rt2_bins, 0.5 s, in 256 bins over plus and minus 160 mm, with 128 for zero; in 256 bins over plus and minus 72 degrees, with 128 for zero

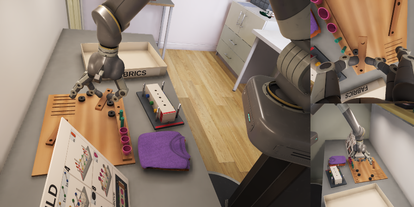R 620 18 111, 8 1 -100, 99 7 8, 14, tips 0 -21 158, 30 101 173, 0 17 160, -30 101 173. Camera 367 574 588, 10 -77 -62, -96 -23 14

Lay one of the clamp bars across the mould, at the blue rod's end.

0 77 47 141 128 130 79 255 128 128 128 128 126 129 128 128 128 128 126 129
